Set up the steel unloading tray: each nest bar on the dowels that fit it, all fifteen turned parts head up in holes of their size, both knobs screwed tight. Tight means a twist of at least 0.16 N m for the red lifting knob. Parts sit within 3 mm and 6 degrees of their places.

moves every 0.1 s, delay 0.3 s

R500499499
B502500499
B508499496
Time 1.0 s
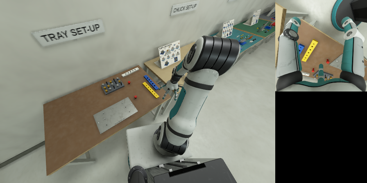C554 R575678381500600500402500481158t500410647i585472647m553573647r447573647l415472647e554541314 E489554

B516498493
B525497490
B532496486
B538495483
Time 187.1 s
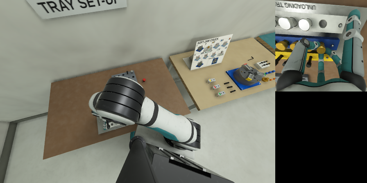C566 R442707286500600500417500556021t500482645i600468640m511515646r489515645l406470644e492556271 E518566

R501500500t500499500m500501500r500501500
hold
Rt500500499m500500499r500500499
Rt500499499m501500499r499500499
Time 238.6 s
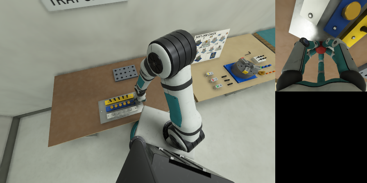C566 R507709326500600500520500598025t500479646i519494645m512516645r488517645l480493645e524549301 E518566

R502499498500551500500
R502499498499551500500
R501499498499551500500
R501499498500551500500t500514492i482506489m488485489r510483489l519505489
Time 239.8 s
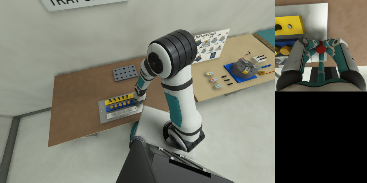C566 R507709326500600500572500430030t500477646i521492646m514517646r487519645l477493646e524549301 E518566

R500499499500450500500i502499500m501502500
R501499499500449500500t500499501i502499501m501502501r499501501l499500501
R501499499500449500500i502499501m501502501r499501501
R501500499500449500500t500499501r499501501l499500501
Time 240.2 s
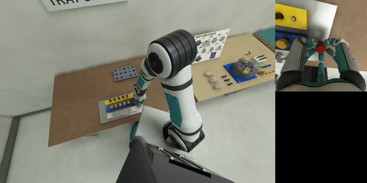C566 R507709326500600500596500470035t500474646i524492646m515520646r485521645l475491645e523549301 E518566

R501500500500449501500t500499500i501500500m501501500
R500499500500449501500i501500500r499501500
R501499499500449500500
R501499499500449500500
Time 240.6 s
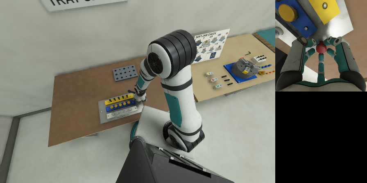C566 R507709326500600500593500537038t500473647i525492647m516522646r484522646l474491646e523549301 E518566

R501499499500449500500
R500499499501449500500
R500499499500449500500
R501499499500449500500
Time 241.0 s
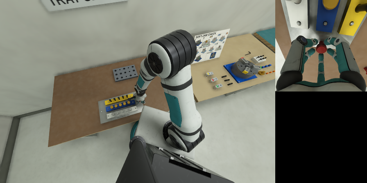C566 R507709326500600500533500595040t500472647i526492647m516522646r483523646l474491647e523549301 E518566

R501499500500449500500
R501499499500449500500
R501500499500449500500
R501500499500449500500
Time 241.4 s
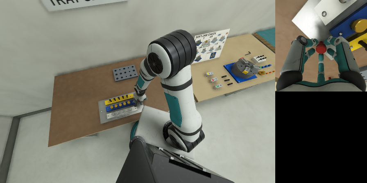C566 R507709326500600500457500591040t500472647i526492647m516522646r483523646l474491647e523549301 E518566

R500499499500449500500
R500499499500449500500
R501499499500449500500
R501499499500449500500
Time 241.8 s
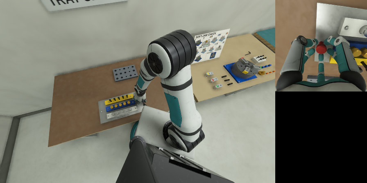C566 R507709326500600500406500535040t500472647i526492647m516522646r483523646l474491647e523549301 E518566

R501499500500449501500
R501499500500449501500
R501499499500449500500
R500499499501449500500
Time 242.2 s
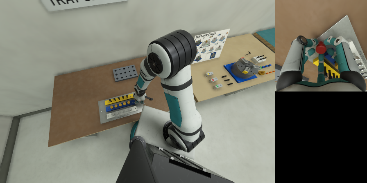C566 R507709326500600500408500460040t500472647i526492647m516522646r483523646l474491647e523549301 E518566

R500499499501449500500
R501499499500449500500
R501500499500450500500t500501500i499500500l501501500
R501500499500458500500t500505500i496501500m498497500r502497500l504502500
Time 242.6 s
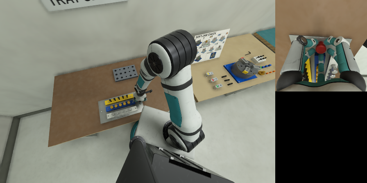C566 R507709326500600500453500412040t500472647i526492647m516522646r483523646l474491647e523549301 E518566

R501499499500470500500i495502500l505502500
R501499499500484500500t500505500i495502500m497497500r503496500l505501500
R501499499500494500500t500504500i496502500m497497500r503496500l505501500
Rt500501500i497501500m497497500l501500500
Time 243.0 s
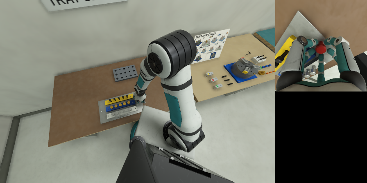C566 R507709326500600500522500403038t500474647i525492647m516522646r484522646l475492647e523549301 E518566

Rt500507496i490503495m495493496r505493496l510504495
Rt500516491i479506487m489484489r512484488l522507487
Rt500517491i478507486m488484488r513483487l523508486
R501499499500508501500t500513493i482505490m491487491r510486491l519506489
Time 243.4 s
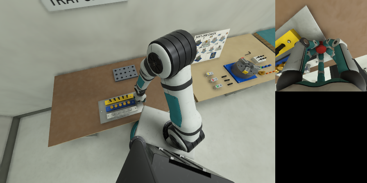C566 R507709326500600500537500407029t500477647i521494647m513519647r486519647l478493647e523549301 E518566

R501499499500528500500t500513493i481505489m490486491r510485490l520507488
R501498499500544500500
R501499499500550500500t500515491i479506487m489485489r511483488l522507486
R501499499500551500500t500518490i476508484m486482486r513480486l525508484
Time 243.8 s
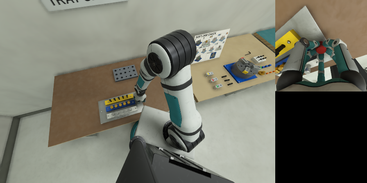C566 R507709326500600500527500404026t500479646i519494646m512517645r488518646l479493646e523549301 E518566

R501498499500552500500t500519489i473508482m485480484r514478483l528508481
R501498499500552500500t500520488i472508481m484479483r515476482l529509480
R501498499500551500500
R501498499500551500500
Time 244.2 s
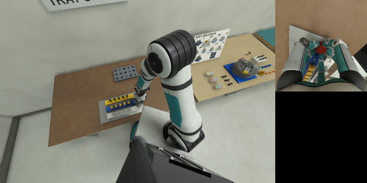C566 R507709326500600500454500411026t500479646i519494646m512517645r488518645l480494646e524549301 E518566

R501498499500551500500
R501498500500551500500
R501498500500551500500
R501498500500551500500
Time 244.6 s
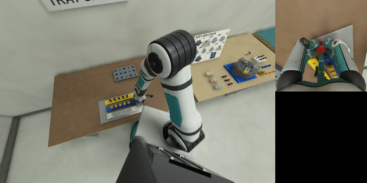C566 R507709326500600500409500459025t500480646i519494646m512517645r488518645l480494646e524549301 E518566

R501498500500552500500
R501498500500552500500
R501498499500551500500
R502498499500551500500
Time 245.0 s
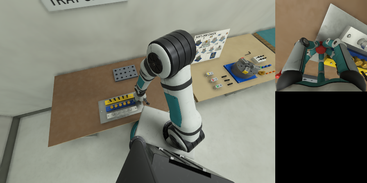C566 R507709326500600500410500543025t500480646i519494646m512517645r488518645l480494646e523549301 E518566

R502498499500551500500
R502498499500551500500
R502498499500551500500
R502498499500552501500
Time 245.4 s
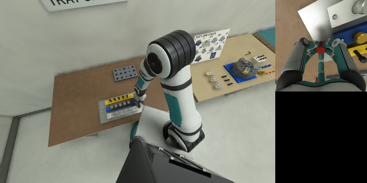C566 R507709326500600500466500594025t500480646i519494646m512517645r488518645l480494646e523549301 E518566

R502498499500552501500
R502498499500551500500
R502499499499551500500
R502499499500551500500
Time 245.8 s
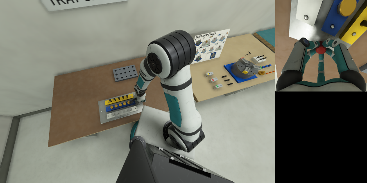C566 R507709326500600500541500591025t500480646i519494646m512517645r488517645l480494646e523549301 E518566

R502498499500551500500r514476482l529508480
R501498498500551500500
R501499498500552500500t500516491i478507486m487484488r511481487l523507485
R501498498500551500500t500505497i492502496m495494496r504493496l508503496
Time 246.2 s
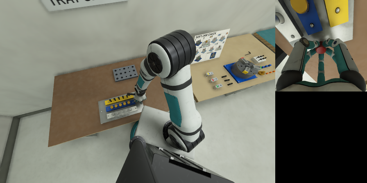C566 R507709326500600500589500546025t500479646i519494646m512516645r488517645l480493646e523549301 E518566

R501498498500550500500t500499500i500499500m501500500r501500500l500501500
R501499499500543500500r500501500l499500500
R501499499500532500500i500500499m500501500
Rt500500499i500501499r499500499l500499499
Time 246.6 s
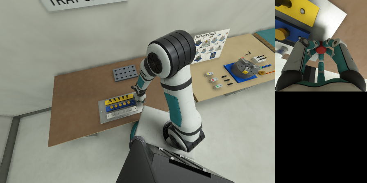C566 R507709326500600500593500462027t500478646i520493646m512517645r488518646l479493646e523549301 E518566

R501499499500499500500t500498499i502500499m501503499r498502499l498499499
R501499499500478500500t500497500i503500500r497502500l497499500
R501499499500460500500t500497500i503500500r498502500
R500499499500451500500i503499500m501501500l498499500
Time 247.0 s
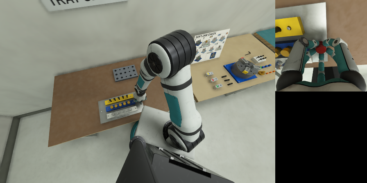C566 R507709326500600500572500431030t500477646i521492646m514518646r487519646l477493646e523549301 E518566

R500499499500450500500i502499500m501502501r499501500
R501499499500450500500t500499501i502499501m501502502r499501501
R501499500500450501500l499500501
R501499500500450501500m501501501
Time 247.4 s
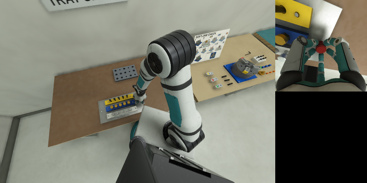C566 R507709326500600500597500474036t500473646i524492646m515520645r485521645l475492646e523549301 E518566

R501499499500450500500
R500500499500450500500
R500500499500450500500
R501499499500450500500
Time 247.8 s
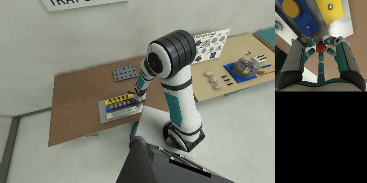C566 R507709326500600500588500547039t500472647i526491647m516522647r484522646l474491647e523549301 E518566

R501499499500449500500
R501499499500450501500
R501499499500450501500
R501499500500450500500
